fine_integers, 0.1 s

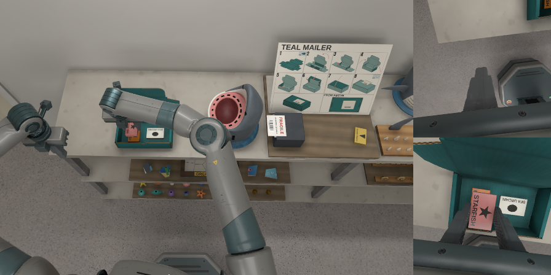R 669 181 92, 15 0 -99, 0 -100 1, 44. L 528 394 160, 0 -1 -100, 2 -100 1, 0. Base. Camera 96 -105 1230, 42 0 -91, 0 -100 0
66901,18061,9185,31272,80,2437,4436,52821,39351,16006,31363,237,21,0,0,0,0

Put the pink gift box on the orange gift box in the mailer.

67480,18625,8943,31319,93,2690,4161,52817,39296,16045,31369,231,17,41,-3,5,-2
